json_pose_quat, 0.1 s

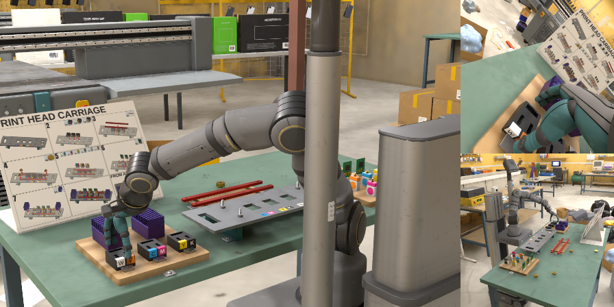R 369 321 875, 0 0 -100, 100 0 0, 72, tips 13 -3 105, 20 82 105, 5 82 105. Base. Camera -715 790 1390, 79 -55 -26, -57 -82 -1
{"arm": {"position": [0.369, 0.321, 0.875], "rotation": [0.001, 0.707, 0.707, 0.000], "gripper": 0.072, "thumb": [0.013, -0.003, 0.105], "index": [0.020, 0.082, 0.105], "middle": [0.005, 0.082, 0.105]}, "base": [0.000, 0.000, 0.000]}

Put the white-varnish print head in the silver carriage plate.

{"arm": {"position": [0.368, 0.321, 0.872], "index": [0.020, 0.080, 0.105], "middle": [0.005, 0.081, 0.105]}}
